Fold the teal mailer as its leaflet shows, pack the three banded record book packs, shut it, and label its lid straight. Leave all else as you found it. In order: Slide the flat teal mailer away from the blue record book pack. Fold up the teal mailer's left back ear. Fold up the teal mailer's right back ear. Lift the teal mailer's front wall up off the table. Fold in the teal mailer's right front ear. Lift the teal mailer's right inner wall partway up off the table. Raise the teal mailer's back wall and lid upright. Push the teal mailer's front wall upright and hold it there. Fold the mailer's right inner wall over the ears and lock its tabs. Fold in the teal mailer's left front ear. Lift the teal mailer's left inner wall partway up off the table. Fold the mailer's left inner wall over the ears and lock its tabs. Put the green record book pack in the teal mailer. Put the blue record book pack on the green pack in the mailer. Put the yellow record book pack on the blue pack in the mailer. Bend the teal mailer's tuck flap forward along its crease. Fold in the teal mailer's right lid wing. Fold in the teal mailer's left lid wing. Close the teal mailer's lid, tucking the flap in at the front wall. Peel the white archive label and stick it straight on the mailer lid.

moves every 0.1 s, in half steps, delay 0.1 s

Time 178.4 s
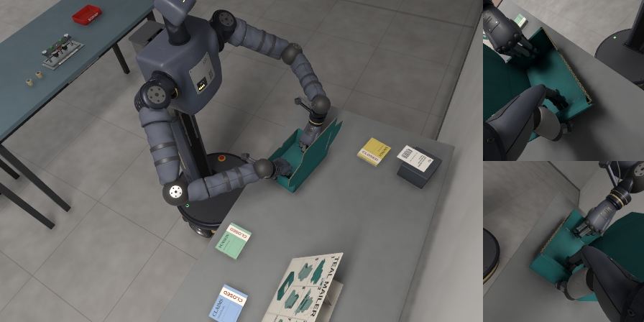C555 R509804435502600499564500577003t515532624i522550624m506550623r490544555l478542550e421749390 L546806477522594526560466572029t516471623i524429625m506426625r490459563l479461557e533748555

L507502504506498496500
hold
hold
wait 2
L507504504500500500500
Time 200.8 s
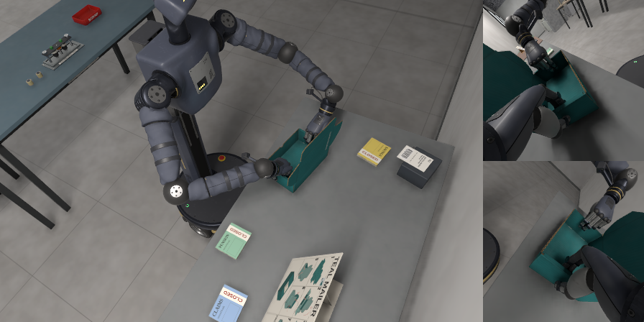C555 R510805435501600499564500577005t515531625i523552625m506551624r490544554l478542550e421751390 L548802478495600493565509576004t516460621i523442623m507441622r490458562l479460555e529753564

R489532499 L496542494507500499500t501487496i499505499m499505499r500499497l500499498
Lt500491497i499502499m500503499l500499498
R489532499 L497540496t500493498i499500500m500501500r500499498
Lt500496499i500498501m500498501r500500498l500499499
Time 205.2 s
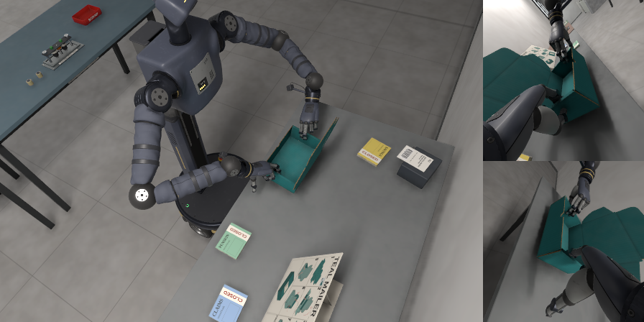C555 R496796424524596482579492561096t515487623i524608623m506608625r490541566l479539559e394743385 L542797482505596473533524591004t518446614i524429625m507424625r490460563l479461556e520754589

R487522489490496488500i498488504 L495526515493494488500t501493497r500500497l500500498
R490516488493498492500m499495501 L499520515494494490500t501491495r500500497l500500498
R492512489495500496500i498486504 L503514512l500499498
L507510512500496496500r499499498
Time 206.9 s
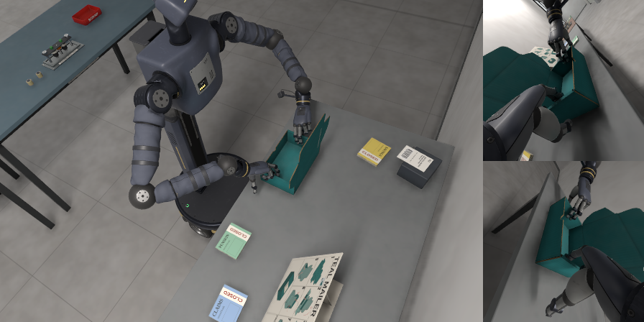C555 R496800427532591475577490564096t515487623i523595627m506605626r490541566l479539559e392748388 L538802483516593466532527591049t516476623i524414625m506409625r490460561l478460555e515756594

Ri501508498 Li500502500m500506500r500500502l500500502
Lt500504500m500506500r500500502
Lt500502500r500500502l500500502
Lr500500502
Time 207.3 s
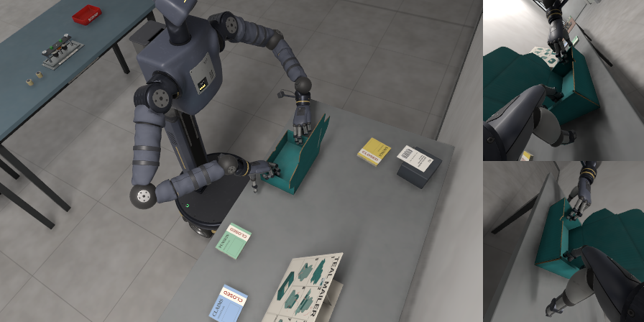C555 R497800427532591475577490564096t515487623i524606624m506606626r490541566l479539559e393749388 L538802483516593466532527591062t515490624i524414625m506413625r490460564l478460557e515756594

Ll501500501
L497498501l501501501
R499498502 L496496503
L496498503
hold
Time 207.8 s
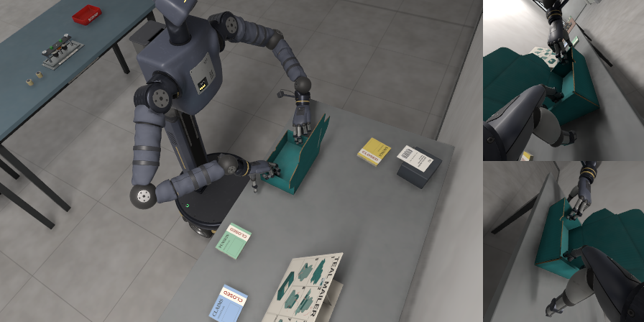C555 R497800428532591475576490564096t515488623i524606624m506606626r490541566l479539559e393749388 L538802483516593466532527591062t515491624i524414625m506414625r490460566l479461559e515756595

hold
hold
R500454500 L500456500
R497414496500502500500 L502416501499498502500
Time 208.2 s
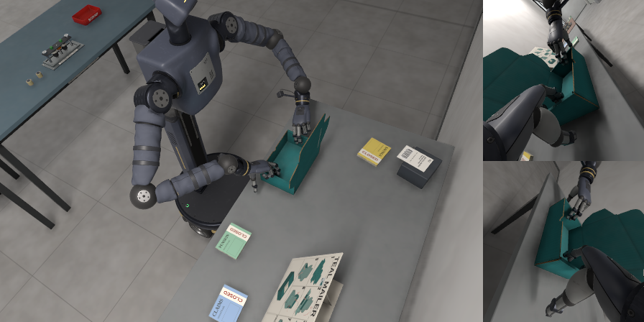C555 R497799428532591475577490564096t515488623i524606624m506606626r490541566l479539560e393749388 L537801483516593466532527591062t515491624i524414625m506414625r490460566l479461559e515756595

R486424478504512500500 L513416511502490510500
R474460458510524503500 L522442519505482518500
R467490444512532503500 L531462524506478523500
R467506439513536504500 L532480525507476526500
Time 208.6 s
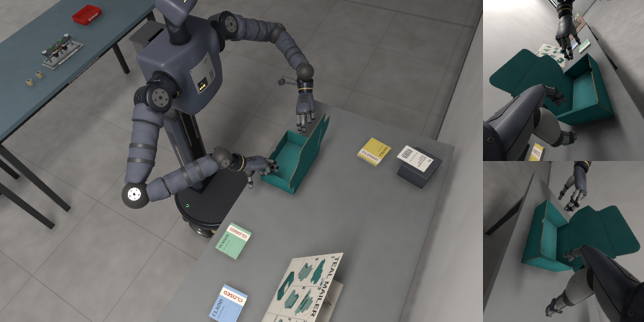C555 R493785422529593476584488553096t515488623i524606624m506606626r490541566l479539560e389741385 L540785486511594469521528594062t515491624i524414625m506414625r490460566l479461559e518750597

R467510439513536504500 L533488527507474526500
R466510441512536503500 L533488527506474525500
R465510440512536503500 L535488528506474523500
R465510440513536504500 L533488527508474524500
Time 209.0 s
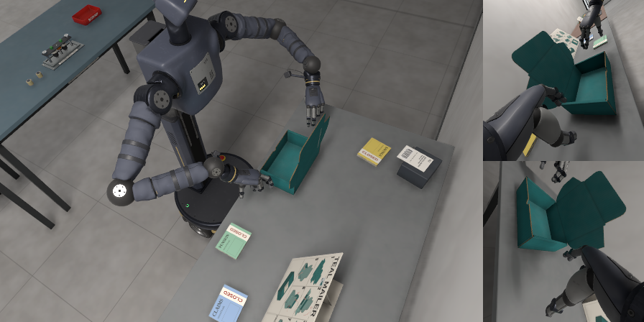C555 R485788409520596479595487528096t515488623i524606624m506606626r490541566l479539560e379735384 L547782492498597475497525597062t515491624i524414625m506414625r490460566l479461559e519746600

R467510439513536504500 L532488527507474526500
R467512439512536503500 L533486527506472525500
R465512439512536503500 L533488527506474523500
R465510440512536503500 L533488527506474523500
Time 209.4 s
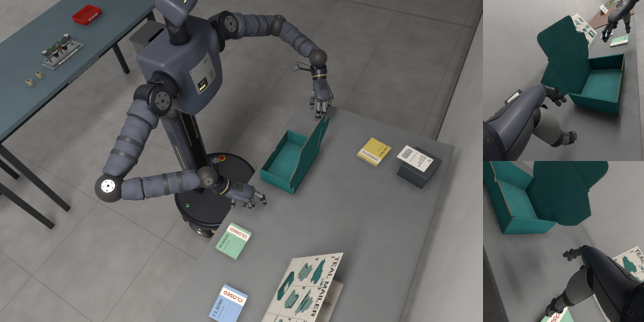C555 R478790395511598484599488500096t515487623i524606624m506606626r490541566l479539560e373728385 L554779498484596478473518595062t515491624i524414625m506414625r490460566l479461559e519742602

R465510439513536506500 L532488529507474526500
R465510439513536506500 L533488527507474526500
R465510439512536503500 L533488527506474525500
R466510441512534503500 L532490527506476523500
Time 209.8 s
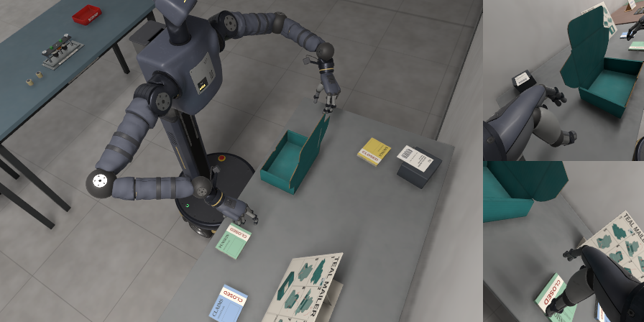C555 R470793382505600492596493472096t515487623i524606624m506606626r490541566l479539560e369721385 L560777504470593478453506588062t515491624i524414625m506414625r490460566l479461559e520740602

R465510440513534504500 L518494518505486513500
R467510444512534503500 L506498505
R480506464505522503500
R493502488 L500500500500500500500
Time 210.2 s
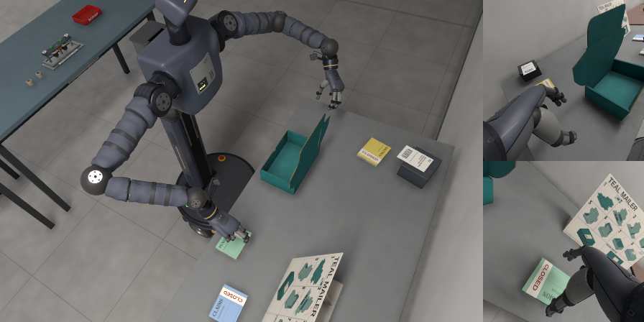C555 R463795370501600500586499449096t515488623i524606624m506606626r490541566l479539560e367716385 L564775507464591477445500584062t515491624i524414625m506414625r490460566l479461559e521738603

R498500499500500500500
hold
hold
R502524501
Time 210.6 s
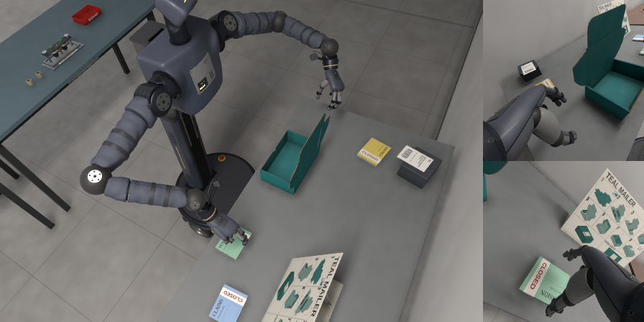C555 R462795370501600500585499448096t515488623i524606624m506606626r490541566l479539560e367716385 L564776507464590477445500584062t515491624i524414625m506414625r490460566l479461559e521738603

R502548501
R502558501
R502554501e511534501
R499546502499500502500
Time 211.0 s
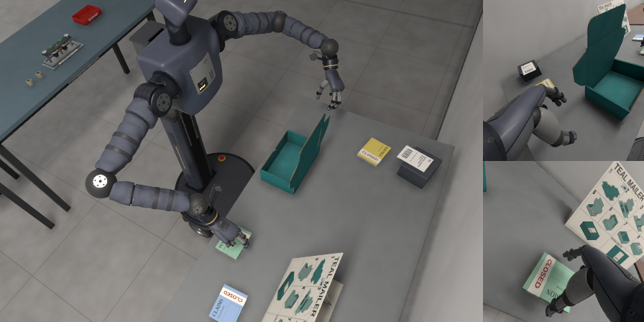C555 R463805370501600500585499448096t515487623i524606624m506606626r490541566l479539560e368722385 L564776507464591477445500584062t515491624i524414625m506414625r490460566l479461559e521738603

R500530500
R500516500
hold
hold
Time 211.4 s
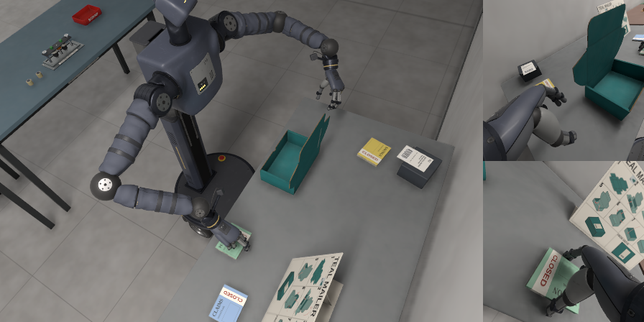C555 R463810370500600500585500448096t515487623i524606624m506606626r490541566l479539560e369726385 L564775507464591477445500584062t515491624i524414625m506414625r490460566l479461559e521738603

Rt500504501i500496501m500497499
Rt500512501i500488501m500489499
Rt500515501i500487501m500488500
Rt500508501i500501500m500488500
Rt500509502i499498501m500497501r500500499l500500499
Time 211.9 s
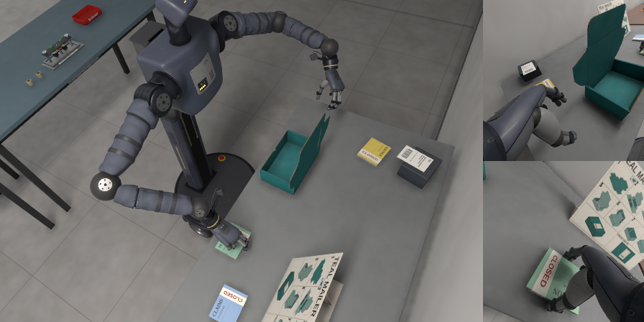C555 R463810370500600500585500448089t515494624i524599625m506599625r490541566l479539560e369726385 L564776507464591477445500584062t515491624i524414625m506414625r490460566l479461559e521738603

Rt500517503i499491502m500493501r500500497l500500497
Rt500525502i499487502m500490500
Rm500489500r500500497l501500497
Rm500488500r500500497
